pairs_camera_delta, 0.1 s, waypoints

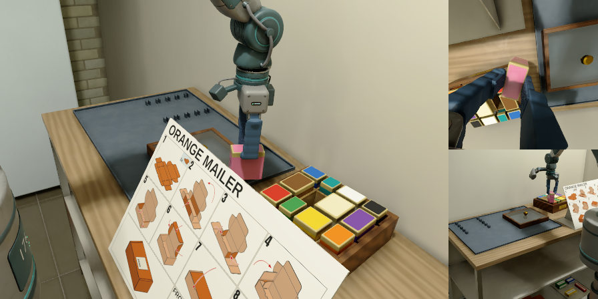R 47 -9 780, -4 85 52, -11 -52 85, 33. Base. Camera 565, 4 -86 -51

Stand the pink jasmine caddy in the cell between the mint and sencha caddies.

position x=+86 y=+9 z=-12 rotation rx=+0.8 ry=-23.5 rz=-14.2 grip=-9 | base forward=+0 left=+0 turn_left=+0.0
